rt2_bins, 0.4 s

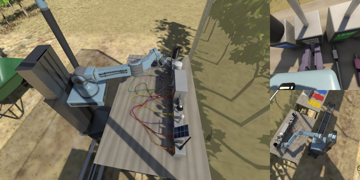R 775 265 53, 76 -12 -64, -16 -99 0, 10. Camera 492 -643 812, -4 63 -77, 100 0 -6

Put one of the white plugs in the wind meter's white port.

0 127 128 128 128 129 128 182
